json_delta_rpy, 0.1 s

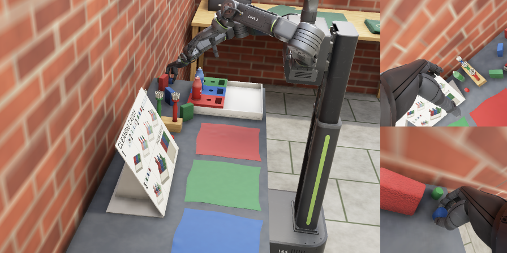R 673 -223 22, 10 14 -98, 83 -56 0, 19, tips 12 22 104, 21 53 106, 4 55 105, -8 33 51, -18 33 46. L 454 315 387, 0 0 -100, -100 0 0, 81, tips 13 10 103, 18 -89 104, 3 -90 105, -11 -90 102, -24 -88 86. Base. Camera 292 1920 996, 11 -86 -50, -99 -15 4

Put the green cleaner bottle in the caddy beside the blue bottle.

{"right": {"grip": 0.06, "thumb": {"thumb_x": -0.5, "thumb_y": -2.5, "thumb_z": 1.5}, "index": {"index_x": 0.5, "index_y": 1.5, "index_z": 1.0}, "middle": {"middle_x": 0.5, "middle_y": 1.0, "middle_z": 0.5}}}
